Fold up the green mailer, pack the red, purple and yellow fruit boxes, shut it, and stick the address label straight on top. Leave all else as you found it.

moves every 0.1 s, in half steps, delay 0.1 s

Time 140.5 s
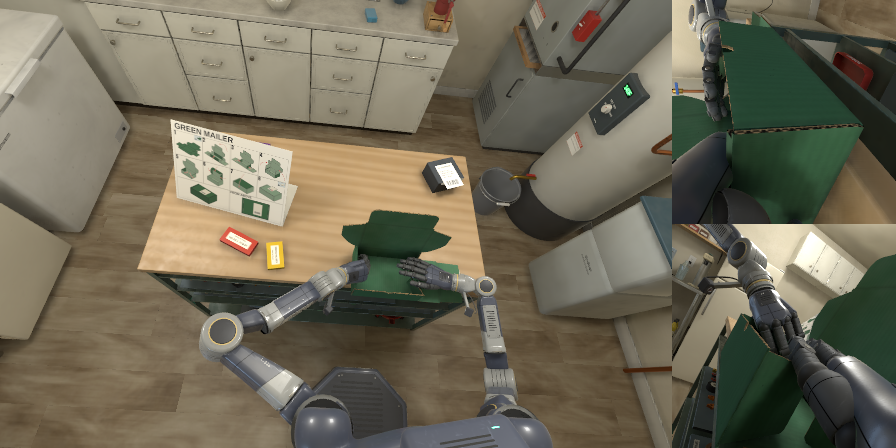C562 R593771332436577503427438530028t550605574i527643597m504654602r483645597l460621587e656768253 L541766346504573568400500506017t515469624i521435625m504437625r488437622l473434609e453700276

Rl498493508 L489516505507500507500t500500501
Rl499493507 L489516505507500507500t499498500
Rl499492508 L488514507508500506500
L489514505508500506500
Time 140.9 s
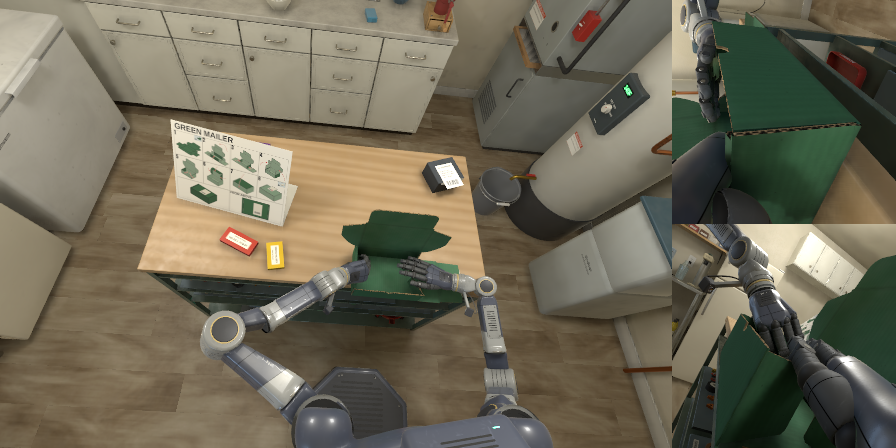C562 R593771332436576503427438529028t550605574i527643597m504654602r483645597l460625583e656768253 L541766346502573569400497506020t515471625i521436626m504436625r488436622l473433609e454699276

Rl498492508 L491516506506500506500
Rl497491508 L491516506
Rl497492507
Rl497491508
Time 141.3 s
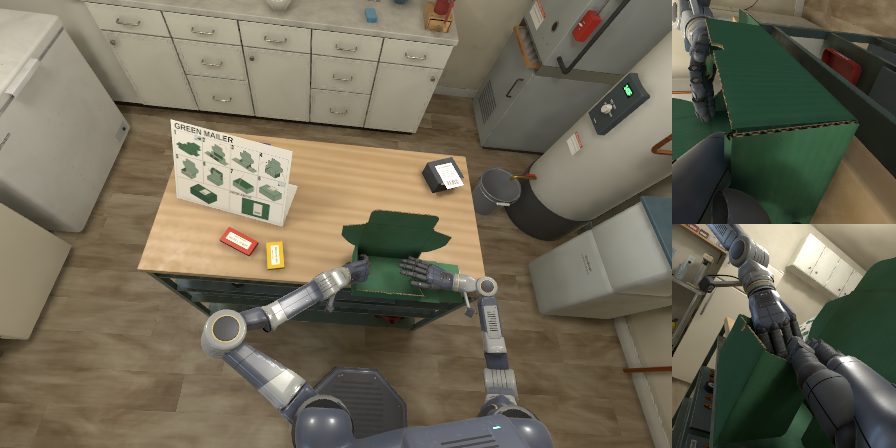C562 R593770332436576504428437529029t550605575i527643597m504654602r483645597l461623585e656768253 L541766346499572569400494506019t515470625i521436626m504436625r488436622l473433609e454698277

hold
Rl497492507
Rl497492507 L489514505506502502500
Rl497492506 L489514505507502504500
L489514505506502506500i500502499
Rt501500500l497493506 L489514505506502506500
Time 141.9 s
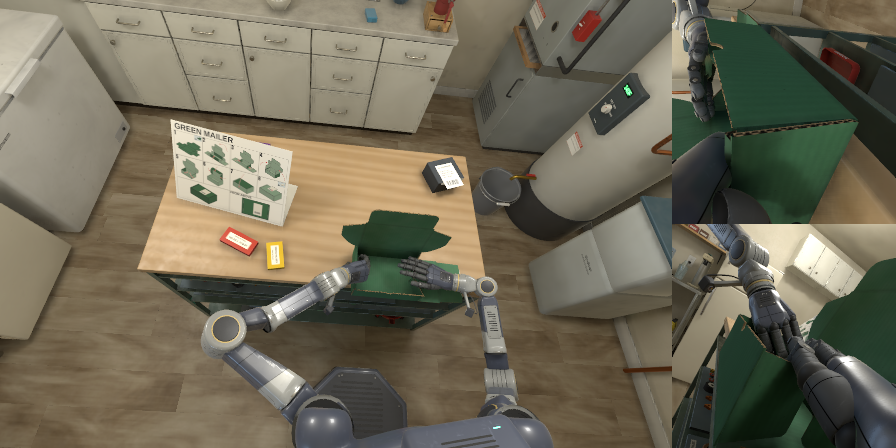C562 R593771332436576504428437529028t550605574i527643597m504654602r483645597l461623585e656768253 L541766346498572569400492506019t515470625i521435626m504436625r488436622l473433609e454698277

Rl497494505 L489514505506500506500
Rl497494505
Rl497494505 L489514505507502504500
Rl497496504 L487514506506502506500i500504500
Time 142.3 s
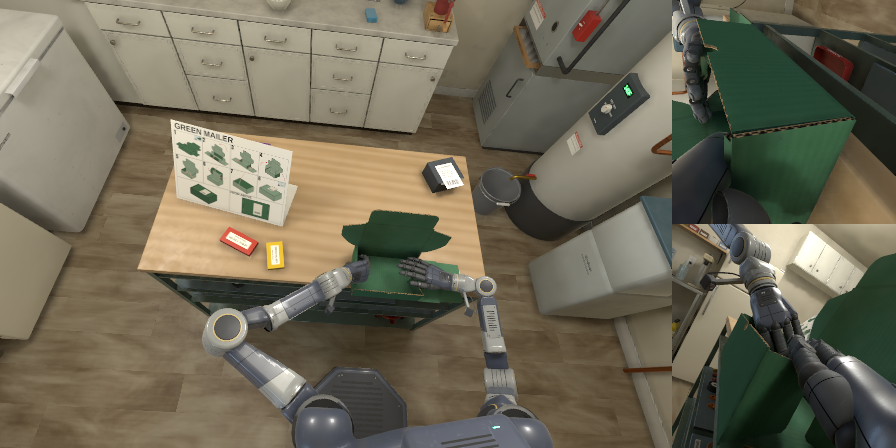C562 R593771332436577502427438530028t551606573i527643597m504654602r483645597l461622585e656768253 L540766346496572569401489506020t515470625i521434625m504436625r488436622l473433609e455697277

hold
Rt500499502l497496504 Li500505499
hold
Li500506499m500501500
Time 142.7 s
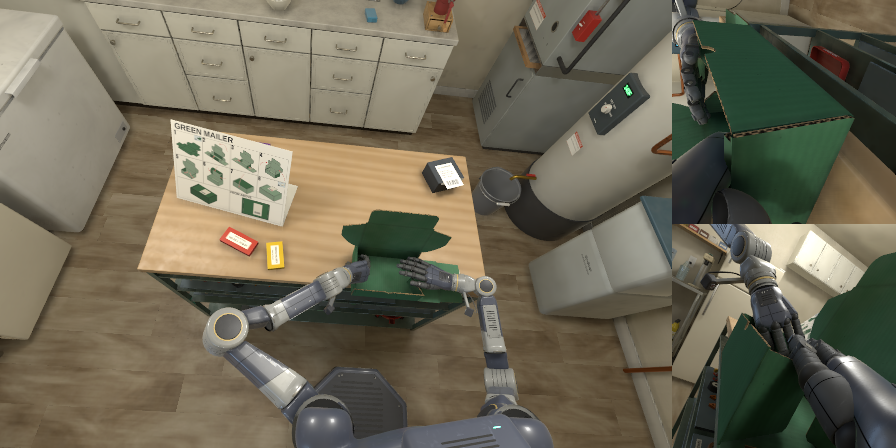C562 R593771331436577502427438530027t550606573i527643597m504654602r483645597l460623584e656768253 L540766346495571570401487506020t515470625i521434626m504435625r488436622l473433609e455697278

Rt501498503 Li500506499
hold
Rl497492509 L487514506505500503500i500507498
Rl497495506 L487514506506500506500
Rt501498502l497494507 L487514506504500508500
Rl497492508 L487514506504500508500i500508498m501501499
